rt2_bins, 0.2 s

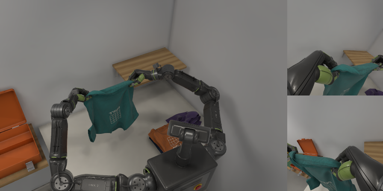R 523 25 457, -8 81 -58, 98 17 9, 0, tips 15 41 122, 16 57 124, 7 45 62, -10 43 56, -22 42 51. L 501 260 483, 10 -81 -57, -99 -5 -11, 0, tips 17 -44 122, 21 -59 125, 4 -58 125, -12 -53 122, -27 -54 109. Base. Camera -451 496 1429, 62 -36 -70, -46 -89 5

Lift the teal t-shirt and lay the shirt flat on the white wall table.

0 128 125 126 125 128 128 255 128 128 128 128 128 128 128 128 128 128 128 128 128 128 128 128 132 129 130 128 130 254 128 128 128 128 128 128 128 128 128 128 128 128 128 128 128 128 128 128
